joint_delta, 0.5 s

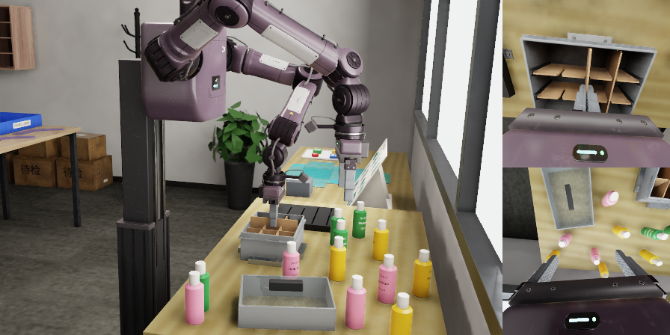R joints -55 145 33 90 -54 28 128, 542 -300 294, 0 0 -100, -19 98 0, 110. L joints 77 9 -119 102 -62 -19 2, 313 3 90, 1 0 -100, 1 -100 0, 2. Torso joints 929. Base. Camera 621 -1544 624, -23 95 -23, 97 24 2

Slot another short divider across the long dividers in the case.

R500501500499500501499500 L476491481462530496472528 B500500500
